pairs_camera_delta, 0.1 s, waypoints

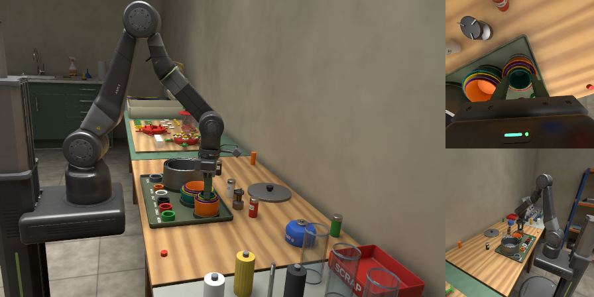R -49 142 1100, -6 96 28, -5 28 -96, 48. Base. Camera 533, 6 -96 -28

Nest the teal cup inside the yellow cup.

position x=+0 y=+0 z=+0 rotation rx=+0.2 ry=+0.0 rz=+0.0 grip=+10 | base forward=+0 left=+0 turn_left=+0.0
